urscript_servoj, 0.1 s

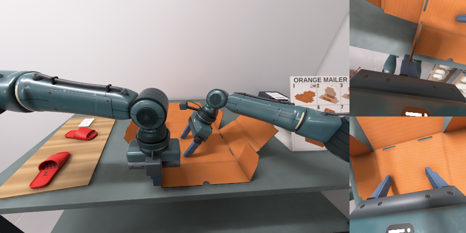R joints 92 30 -89 87 110 -71 -42, 500 -32 18, -4 47 -88, 100 9 0, 89. L joints 113 26 -98 120 109 -83 96, 330 52 46, 0 1 -100, 9 -100 -1, 0. Torso joints 244. Base. Head 1 30. Camera 118 2 358, 87 2 -49, 2 -100 0
servoj([1.6002, 0.5278, -1.5475, 1.5107, 1.9141, -1.2332, -0.7254]) # right
rq_move(48) # right
servoj([1.9737, 0.4541, -1.7153, 2.0860, 1.9055, -1.4428, 1.6689]) # left
rq_move(255) # left
set_torso([0.244])
set_base([0.000, 0.000, 0.0000])
set_head([0.0196, 0.5193])

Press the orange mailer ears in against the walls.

servoj([1.5854, 0.5187, -1.5619, 1.5009, 1.9062, -1.2300, -0.7263]) # right
rq_move(46) # right
servoj([1.9905, 0.4583, -1.6910, 2.0128, 1.9405, -1.4901, 1.6041]) # left
